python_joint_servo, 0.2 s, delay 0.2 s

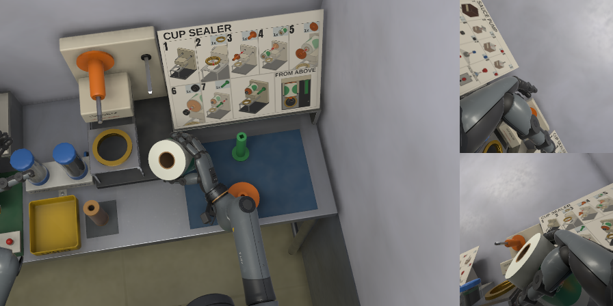R joints -23 16 15 109 133 -29 -53, 510 -306 953, 72 66 -19, 63 -53 56, 96, tips 17 -12 122, 30 110 121, 6 104 125, -18 105 122. L joints 12 29 -31 125 2 -24 129, 563 7 1204, 28 -95 16, -96 -27 9, 96, tips 17 13 122, 29 -106 123, 6 -107 125, -18 -107 121. Torso joints 718. Base. Camera 15 -227 2228, 32 -16 -93, -44 -90 1
right.servo_j([-0.404, 0.288, 0.266, 1.902, 2.317, -0.505, -0.926])
right.gripper.move(0.096)
right.move_thumb(0.017, -0.012, 0.122)
right.move_index(0.030, 0.110, 0.121)
right.move_middle(0.006, 0.104, 0.125)
right.move_ring(-0.018, 0.105, 0.122)
left.servo_j([0.206, 0.512, -0.541, 2.189, 0.035, -0.423, 2.253])
left.gripper.move(0.096)
left.move_thumb(0.017, 0.013, 0.122)
left.move_index(0.029, -0.106, 0.123)
left.move_middle(0.006, -0.107, 0.125)
left.move_ring(-0.018, -0.107, 0.121)
torso.move(0.718)
base.move(0.000, 0.000, 0.000)

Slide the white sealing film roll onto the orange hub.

right.servo_j([-0.337, 0.504, 0.213, 1.967, 2.222, -0.689, -0.979])
right.gripper.move(0.087)
right.move_thumb(0.019, 0.024, 0.123)
right.move_index(0.028, 0.082, 0.127)
right.move_middle(0.006, 0.083, 0.125)
right.move_ring(-0.018, 0.097, 0.123)
left.servo_j([0.201, 0.513, -0.541, 2.192, 0.034, -0.421, 2.253])
